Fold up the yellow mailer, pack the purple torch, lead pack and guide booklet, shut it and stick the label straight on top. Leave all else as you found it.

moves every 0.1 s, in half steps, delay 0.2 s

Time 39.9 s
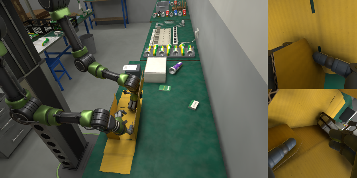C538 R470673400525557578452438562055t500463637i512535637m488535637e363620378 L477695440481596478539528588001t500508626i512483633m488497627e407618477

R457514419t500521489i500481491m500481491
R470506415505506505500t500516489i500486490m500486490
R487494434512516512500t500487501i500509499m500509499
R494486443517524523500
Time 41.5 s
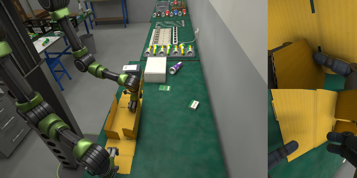C538 R456685346511574566503433575048t500467629i512532630m488532630e381619371 L477695440481596478539528588001t500508626i512483633m488497627e407618477

R500522512
R503514519
R505508521
R503506519
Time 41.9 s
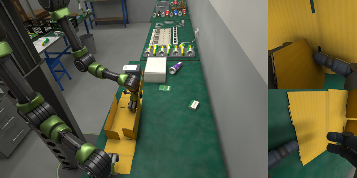C538 R455690343509577564510436576048t500467629i512532630m488532630e382619370 L477695440481596478539528588001t500508626i512483633m488497627e407618477

R503504519
R504500517
R502494516
R502484516t500503501
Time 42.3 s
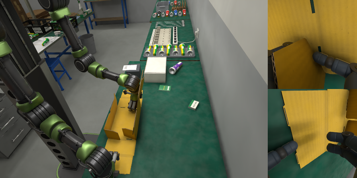C538 R455690345509577563510437577049t500466629i512532630m488532630e382619371 L477695440481596478539528588001t500508626i512483633m488497627e407618477

R502474516t500505501
R503462519t500508500
R504452525t500510499
R505448533t500512498
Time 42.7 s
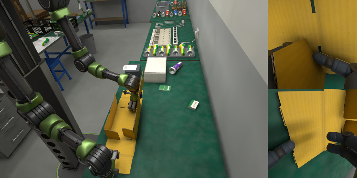C538 R455688346509578562510437577054t500461631i512532630m488532630e381620371 L477695440481596478539528588001t500508626i512483633m488497627e407618477

R508448544t500513498
R508452554t500514497
R509458562t500514498
R510472558
